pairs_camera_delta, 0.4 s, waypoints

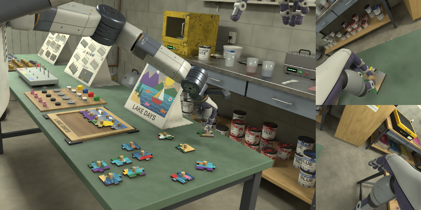R 204 -171 605, -7 95 31, 96 -1 27, 96, tips 15 -12 123, 21 106 124, 4 106 125, -13 107 122, -28 104 102. L 174 87 1124, -7 95 31, -57 22 -79, 0, tips 15 -35 124, 16 -57 125, 7 -44 70, -10 -40 62, -21 -40 56. Camera 478, 7 -95 -31

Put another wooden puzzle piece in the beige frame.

R: position x=+0 y=+0 z=+0 rotation rx=-0.1 ry=+0.0 rz=+0.0 | L: position x=-119 y=-17 z=+19 rotation rx=+0.3 ry=-10.8 rz=-3.3 grip=+1 thumb thumb_x=+1 thumb_y=-10 thumb_z=-3 index index_x=+2 index_y=+11 index_z=-4 middle middle_x=+0 middle_y=+0 middle_z=-4 ring ring_x=+0 ring_y=-1 ring_z=-4 little little_x=+0 little_y=-1 little_z=-3
